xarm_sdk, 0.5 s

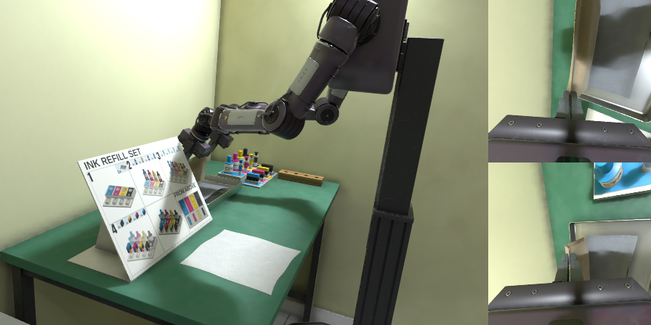R 630 -148 146, 53 0 -85, -85 -1 -53, 3. L 629 63 146, 53 0 -85, -85 -1 -53, 2. Base. Camera -45 1200 499, 34 -91 -25, -92 -37 9
right.set_servo_cartesian([630.4, -148.4, 146.5, -148.2, -0.2, -89.7])
right.set_gripper_position(19)
left.set_servo_cartesian([629.2, 63.3, 146.5, -148.3, -0.1, -89.5])
left.set_gripper_position(19)
base.move(0.0, 0.0, 0.0)

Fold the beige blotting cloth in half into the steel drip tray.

right.set_servo_cartesian([632.8, -148.5, 141.9, -148.1, -0.2, -89.7])
right.set_gripper_position(0)
left.set_servo_cartesian([632.2, 63.7, 140.7, -148.3, 0.0, -89.4])
left.set_gripper_position(0)
base.move(-0.1, -0.2, 0.0)
